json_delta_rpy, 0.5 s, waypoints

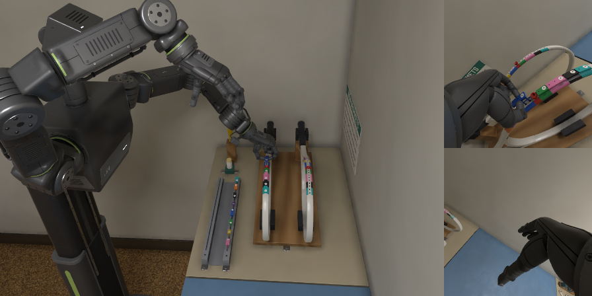R 484 -143 722, 0 0 -100, 100 0 0, 81, tips 13 -10 103, 18 89 104, 3 90 105, -11 90 102, -24 88 86. L 531 264 288, 10 0 -100, -99 -12 -10, 2, tips 14 -28 90, 16 -48 91, 5 -38 53, -9 -36 47, -18 -35 43. Base. Camera 683 -836 1097, -23 80 -56, 97 22 -8

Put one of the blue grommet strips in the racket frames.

{"left": {"position": {"x": 0.4, "y": 0.2, "z": -14.2}, "rotation": {"roll": 0.0, "pitch": -0.1, "yaw": 0.0}, "grip": 0.00, "thumb": {"thumb_x": 1.1, "thumb_y": -5.3, "thumb_z": -2.2}, "index": {"index_x": 1.0, "index_y": 5.9, "index_z": -3.0}, "middle": {"middle_x": 0.0, "middle_y": 0.5, "middle_z": 0.6}, "ring": {"ring_x": -0.2, "ring_y": -0.3, "ring_z": -0.1}, "little": {"little_x": 0.3, "little_y": 0.0, "little_z": 0.0}}, "base": {"forward": 0.0, "left": 0.1, "turn_left": 0.0}}
